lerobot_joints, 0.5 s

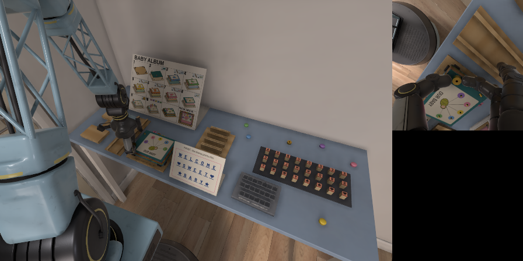R joints -28 31 -2 133 6 15 -9, 483 209 848, 2 1 -100, 86 50 3, 19, tips 0 -24 157, 30 95 176, 0 18 159, -30 95 176. Torso joints 507. Base. Camera 51 -281 1540, 63 26 -73, 34 -94 -4
{"j1.pos": -28.1, "j2.pos": 30.7, "j3.pos": -2.4, "j4.pos": 132.8, "j5.pos": 5.5, "j6.pos": 15.2, "j7.pos": -9.5, "grip.pos": 13, "thumb_x.pos": 0.0, "thumb_y.pos": -24.5, "thumb_z.pos": 156.7, "index_x.pos": 30.3, "index_y.pos": 94.9, "index_z.pos": 176.1, "middle_x.pos": 0.0, "middle_y.pos": 18.2, "middle_z.pos": 159.0, "ring_x.pos": -30.3, "ring_y.pos": 94.6, "ring_z.pos": 176.1, "t1.pos": 506.6, "forward.pos": 0.0, "left.pos": 0.0, "turn_left.pos": 0.0}

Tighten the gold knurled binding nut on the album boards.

{"j1.pos": -12.5, "j2.pos": 31.5, "j3.pos": 14.2, "j4.pos": 132.4, "j5.pos": -19.3, "j6.pos": 17.5, "j7.pos": -50.9, "grip.pos": 14, "thumb_x.pos": 0.0, "thumb_y.pos": -23.7, "thumb_z.pos": 157.5, "index_x.pos": 30.3, "index_y.pos": 118.3, "index_z.pos": 161.5, "middle_x.pos": 0.0, "middle_y.pos": 21.2, "middle_z.pos": 160.0, "ring_x.pos": -30.3, "ring_y.pos": 118.6, "ring_z.pos": 161.6, "t1.pos": 506.7, "forward.pos": -0.2, "left.pos": 0.0, "turn_left.pos": 0.0}
